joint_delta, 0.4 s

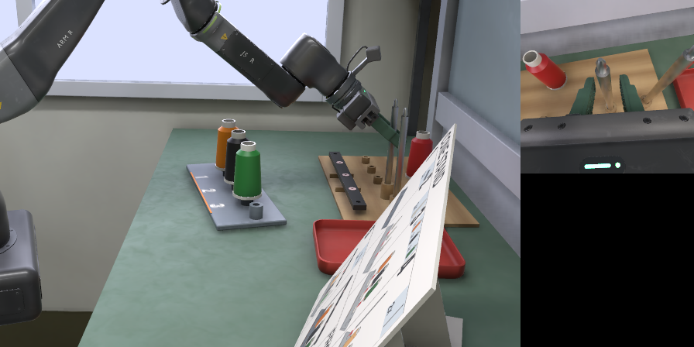R joints -4 53 76 -80 22 -82, 822 -39 128, 71 -32 -63, -41 -91 0, 33. Torso joints 484. Base. Camera 170 -1023 460, 34 88 -33, 94 -35 3

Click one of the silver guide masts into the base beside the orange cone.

R504507494488497509500 B500500500
